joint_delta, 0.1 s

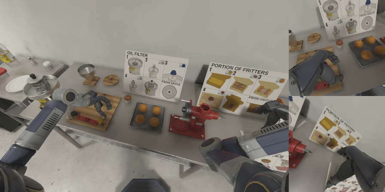R joints 22 37 39 116 -1 -115 -37, 358 -476 1071, 0 0 -100, 91 -42 0, 96, tips 15 -12 123, 21 106 124, 4 106 125, -13 107 122, -28 104 102. L joints 67 49 -80 91 66 -68 16, 488 211 941, -25 -38 -89, -97 16 20, 42, tips 15 -18 124, 24 -75 125, 6 -75 126, -10 -40 66, -21 -39 60. Torso joints 668. Base. Head 0 50. Camera 110 0 1525, 64 0 -77, 0 -100 0

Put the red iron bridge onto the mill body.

R500501499500499500500500t500500500 L550513487494488518396501t500500500i500500500m500500500l500500500 B500500500
